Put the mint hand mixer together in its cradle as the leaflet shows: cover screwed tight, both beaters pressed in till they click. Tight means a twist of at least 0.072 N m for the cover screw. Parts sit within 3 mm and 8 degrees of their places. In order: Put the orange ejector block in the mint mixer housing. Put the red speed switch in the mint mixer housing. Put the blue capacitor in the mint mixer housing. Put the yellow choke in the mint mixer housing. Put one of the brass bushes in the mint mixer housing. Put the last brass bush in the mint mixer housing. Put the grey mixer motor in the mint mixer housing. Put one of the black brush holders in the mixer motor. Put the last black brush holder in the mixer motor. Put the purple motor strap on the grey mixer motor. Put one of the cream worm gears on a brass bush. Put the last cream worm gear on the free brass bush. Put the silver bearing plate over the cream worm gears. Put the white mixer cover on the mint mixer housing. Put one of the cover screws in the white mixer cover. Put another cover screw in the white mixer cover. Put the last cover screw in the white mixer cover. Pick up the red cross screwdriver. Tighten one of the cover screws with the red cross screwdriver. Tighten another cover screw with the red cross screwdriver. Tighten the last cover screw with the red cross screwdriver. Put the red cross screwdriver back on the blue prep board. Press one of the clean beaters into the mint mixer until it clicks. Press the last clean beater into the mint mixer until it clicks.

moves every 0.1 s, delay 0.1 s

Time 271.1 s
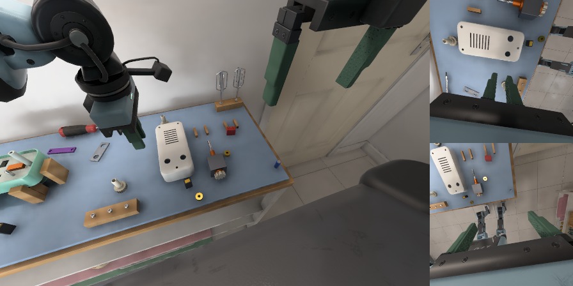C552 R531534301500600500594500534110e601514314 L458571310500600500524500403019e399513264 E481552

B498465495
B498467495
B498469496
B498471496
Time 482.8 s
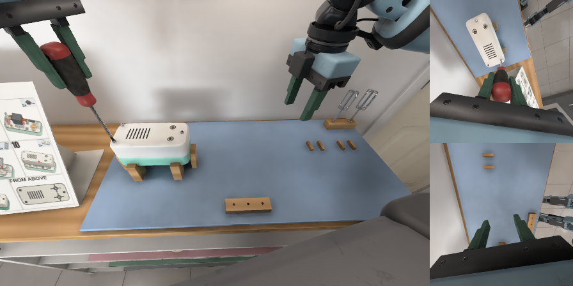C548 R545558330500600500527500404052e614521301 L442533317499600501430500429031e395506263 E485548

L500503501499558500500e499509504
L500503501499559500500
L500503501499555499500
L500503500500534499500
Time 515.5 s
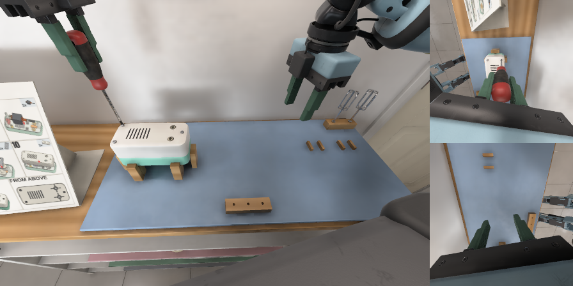C548 R545558330500600500527500404052e614521301 L441533332501600501540499592031e412489261 E485548

L500503500500558499500
L500503500500558499500
L500503500500558499500e494509504
L501503500500558499500
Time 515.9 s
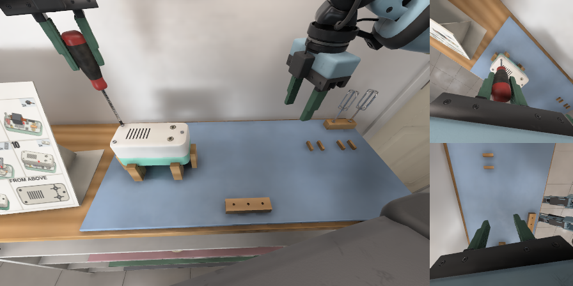C548 R545558330500600500527500404052e614521301 L441533331501600500595499530031e409493263 E485548

L501503500500558499500
L501503500500558499500
L500503500500559499500
L500503500500558499500e495508504
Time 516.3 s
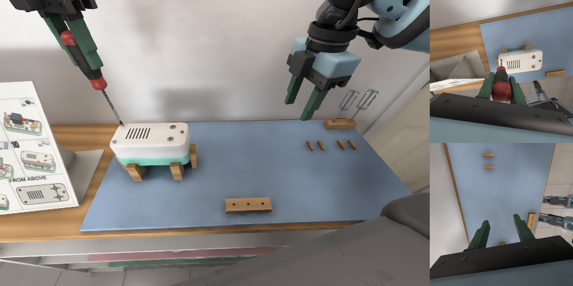C548 R545558330500600500527500404052e614521300 L441532331500600500585500447031e407497265 E485548

L500503501500558499500
L501503501500558499500
L501503501500559500500
L501503500500559499500
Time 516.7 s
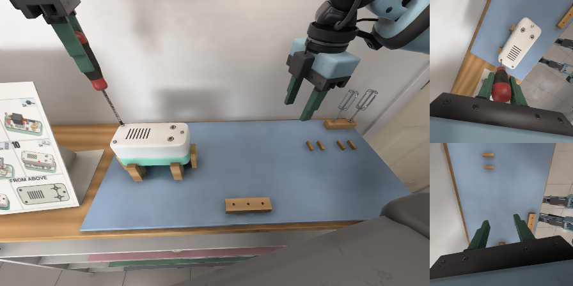C548 R545558330500600500527500404052e614521301 L441533332500600500514500401031e406501267 E485548

L500503500500558499500e497506503
L500503500500558499500
L501503501500558499500
L501503501500558500500
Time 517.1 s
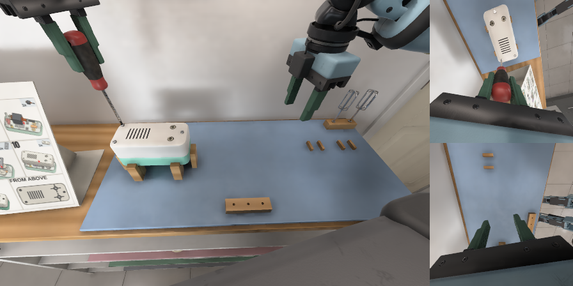C548 R545558330500600500527500404052e614521301 L441533331500600501434501425031e405504268 E485548

L501503501500558499500
L500503501500558499500e497507502
L500503501500555499500
L501503500500535499500
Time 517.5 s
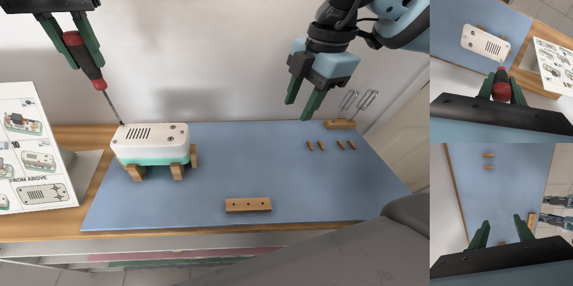C548 R545558330500600500527500404052e614521301 L441533332500600501400500499031e404506269 E485548

hold
hold
hold
L501497501500499499500
L501492501500493499500e504493498
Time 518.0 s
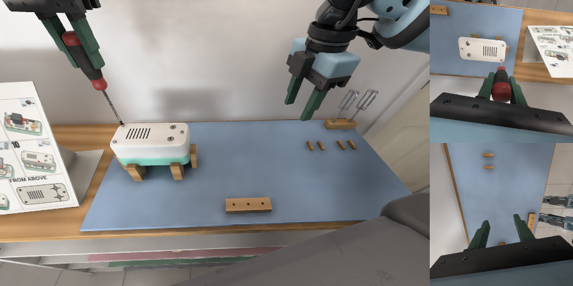C548 R545558330500600500527500404052e614521301 L441533331500600501400500509031e404507270 E485548

L500492500500474499500e504485494
L500496499500454500500e503486493
L500499500500445500500e503490496
L500500500499443499500
